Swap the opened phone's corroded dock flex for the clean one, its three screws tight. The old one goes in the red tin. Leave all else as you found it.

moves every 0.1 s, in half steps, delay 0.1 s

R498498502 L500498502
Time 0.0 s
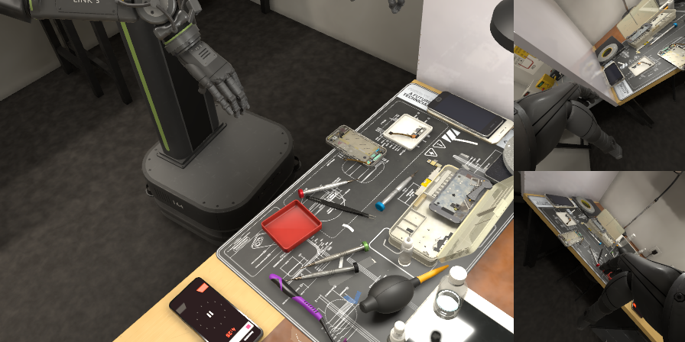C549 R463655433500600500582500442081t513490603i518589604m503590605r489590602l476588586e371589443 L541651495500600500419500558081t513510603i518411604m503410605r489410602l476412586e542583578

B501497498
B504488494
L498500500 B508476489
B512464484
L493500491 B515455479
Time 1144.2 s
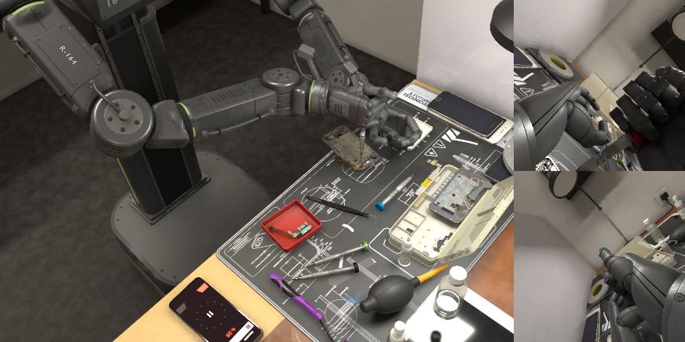C549 R540652424594506534534497406000t546584565i519539547m504538545r489535539l476537553e426636401 L538670409481500402402500519012t514478590i514443592m505464562r491466555l482467550e498654523

L503496560500492500500
L495496565500484500500
L476498557500480500500e416534538
L457498545498478498500e396540522
L441498527498476498500e384540505
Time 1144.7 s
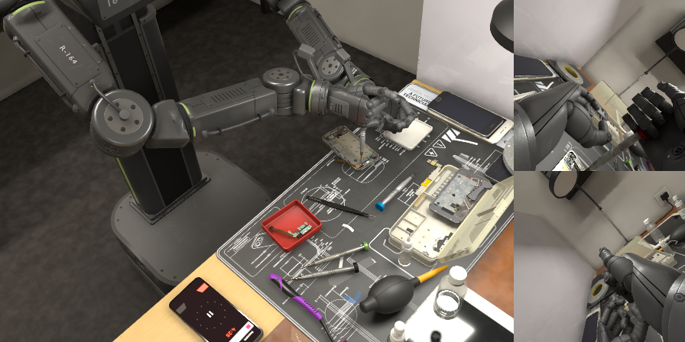C549 R540652425594506534535497406000t546584565i519539547m504538545r489535539l476537553e426636401 L537670420489500401401500511012t514478590i514443592m505464562r491466555l482467550e491657532

L435498513498476498500
L443496496500476500500
L458496483500476500500
L475498473500482500500e463512462
L489498471500488500500e492506467
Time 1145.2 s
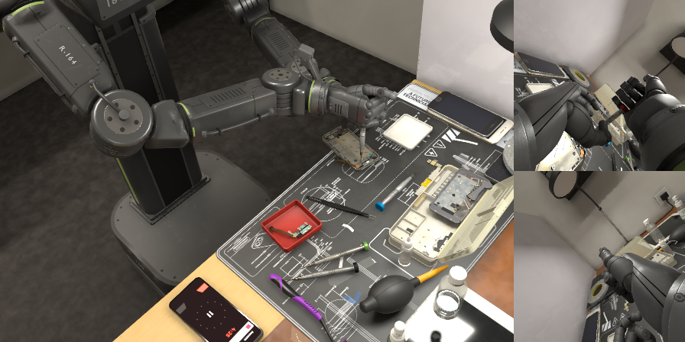C549 R540652424594506534535497406000t546584565i519539547m504538545r489535539l476537553e426636401 L527669421506500400400500494012t514478590i514443592m505464562r491466555l482467550e470663530

L497498478e512500481
L501498488e519498490
L501500494e516498496
L500500498e510500499
hold
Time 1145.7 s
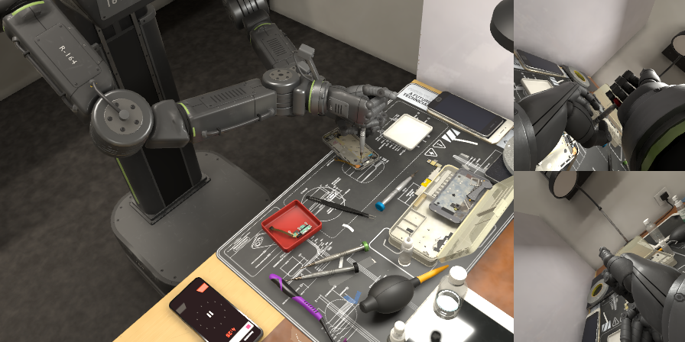C549 R540652424594506534534497406000t546584565i519539547m504538545r489535539l476537553e426636401 L527669418510500401401500490012t514478590i514443592m505464562r491466555l482467550e470664526

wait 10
R498500500
hold
hold
hold
hold
hold
Lt501495500i501505500
hold
Li501505500
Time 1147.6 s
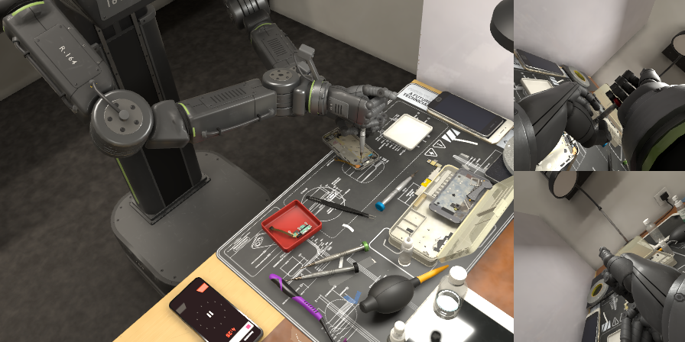C549 R540652424594506534534497406000t546584565i519539547m504538545r489535539l476537553e426636401 L527670418510500400400500490009t514476591i515445592m505464562r491466555l482467550e471664526

Lt500498500i500505500
Li500505500
Lt500499500i501505500
Lt500498500i501506500
Lt500497500i501505499
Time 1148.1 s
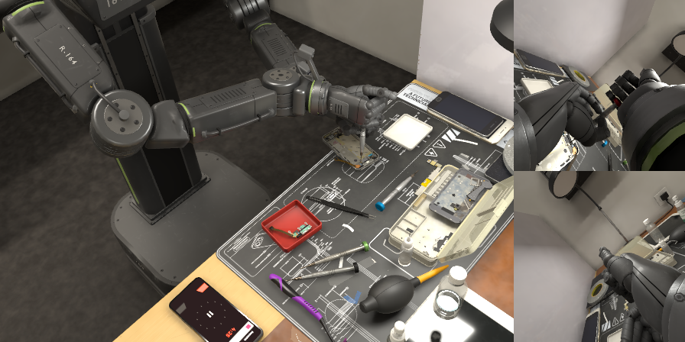C549 R540652424594506534535497406000t546584565i519539547m504538545r489535539l476537553e426636401 L527669418510500400400500490002t515473591i516453592m505464562r491466555l482467550e471664526

Lt500500499i500501499
Lt500497498i500502497m500500499r500500499l500500499
Lt501495497i501504497m500500497r500500497l501500498
Lt501494497i501505497
Lt501493497i501506497m500500497l501500498
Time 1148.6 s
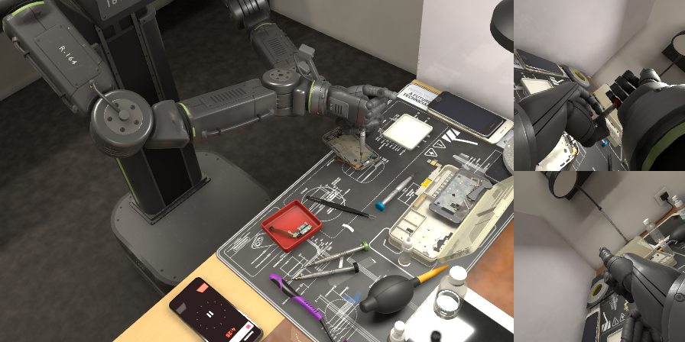C549 R540652424594506534535497406000t546584565i519539547m504538545r489535539l476537553e426636401 L527670418510500400400500490000t515472590i516455591m505463560r491466554l482467549e471664526

Lm500500497r500500498l501500498
Lr500500498
L498500500m500500497r500500498l500500498
Lr500500498l500500498
hold
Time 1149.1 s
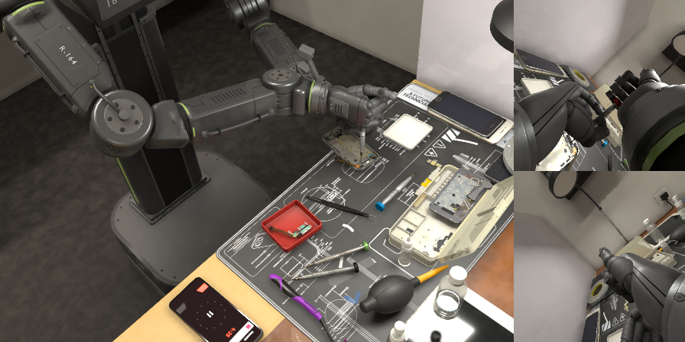C549 R540652424594506534535497406000t546584565i519539547m504538545r489535539l476537553e426636401 L527670418510500400400500490000t515471590i516455591m505463556r492466551l482467546e471664526

L500500500m500500498r500500498l500500498
hold
L500502500
Lt500493497i501506497m500499498r500499499l500499499
hold
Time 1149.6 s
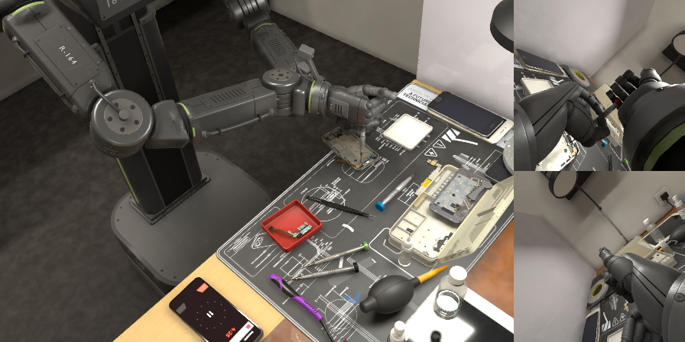C549 R540652424594506534535497406000t546584565i519539547m504538545r489535539l476537553e426636401 L527670417510500400400500490000t515472590i516455591m505463554r492466549l482467544e471664526

hold
hold
Lr500499499l500499499
hold
hold
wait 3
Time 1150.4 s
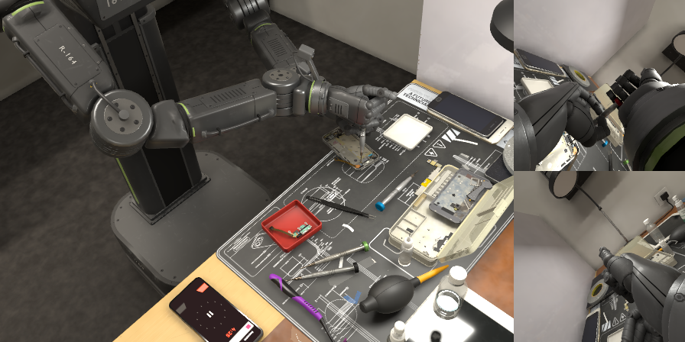C549 R540652424594506534535497406000t546584565i519539547m504538545r489535539l476537553e426636401 L527670418510500400400500490000t515472590i516455591m505462552r492465547l482465543e471664526

hold
hold
hold
L498502498500512500500
L500502498500526500500
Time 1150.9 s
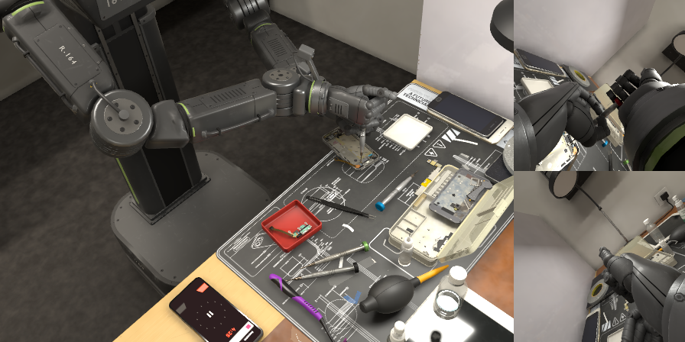C549 R540652424594506534535497406000t546584565i519539547m504538545r489535539l476537553e426636401 L527670418510500400400500490000t515472590i516455591m505462552r492465547l482465543e471664526

L500502498500536500500
L500500498500538500500
L500500498500540500500
L500500498500538500500
L500502500500528500500
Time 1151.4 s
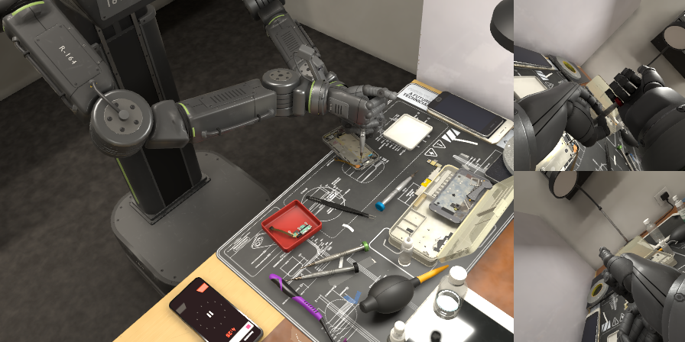C549 R540652424594506534535497406000t546584565i519539547m504538545r489535539l476537553e426636400 L526670417488500401401500512000t515471590i516455592m505462552r492465547l482465543e482660531

hold
hold
hold
L498500500502500500500
hold
